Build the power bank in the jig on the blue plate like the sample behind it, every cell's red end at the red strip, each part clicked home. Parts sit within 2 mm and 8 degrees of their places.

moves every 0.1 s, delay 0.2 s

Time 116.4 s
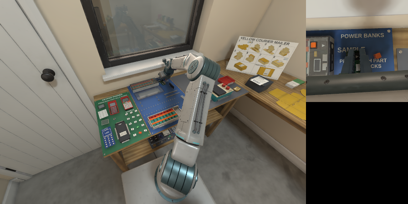C546 R519644455474584548588500548010e550560348

hold
R500505499
R500500499
R500498499
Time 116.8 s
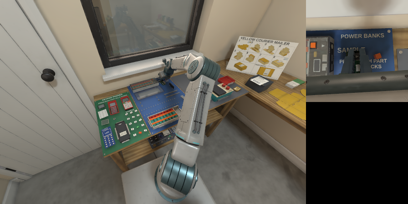C546 R519644455474584548588500548010e550560348

R500495500
R499494502
R498495502
R499499502
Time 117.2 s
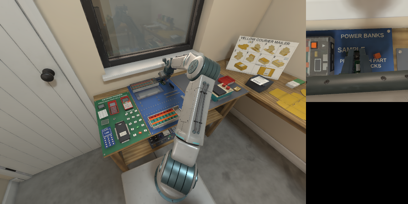C546 R519643455475585547588500548010e549559347

R500502501
R500504500
R500504500
R500506500
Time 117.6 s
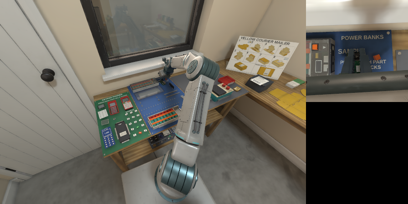C546 R519643456475585547588500548010e549560348

R500507500
R500508500
R500509500
R500509500
